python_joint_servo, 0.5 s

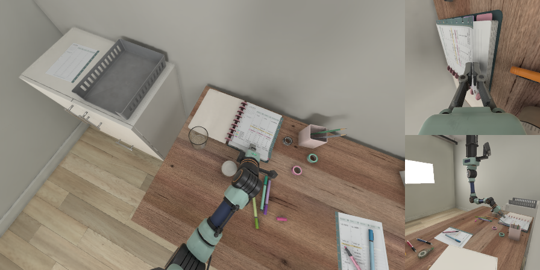R joints 13 3 102 12 -57 75, 527 -80 791, 76 0 -65, -65 0 -76, 1. Torso joints 289. Base. Camera 250 25 1465, 33 16 -93, 44 -90 0
arm.servo_j([0.227, 0.054, 1.778, 0.208, -0.989, 1.305])
arm.gripper.move(0.001)
torso.move(0.289)
base.move(0.000, 0.000, 0.000)

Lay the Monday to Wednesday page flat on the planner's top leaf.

arm.servo_j([0.225, 0.059, 1.793, 0.199, -1.017, 1.312])
arm.gripper.move(0.015)
